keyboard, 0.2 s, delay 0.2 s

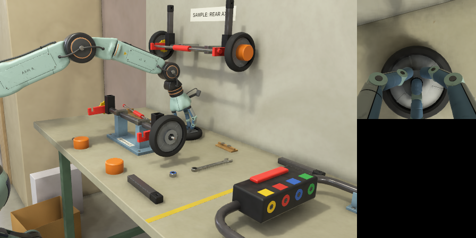R 52 380 1334, 35 93 13, -11 19 -98, 12, tips 0 -15 147, 13 7 147, -10 6 145. Base. Camera 422, 1 25 97, 100 -2 0

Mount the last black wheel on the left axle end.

> a10 s1 z4 middle -2 1 1
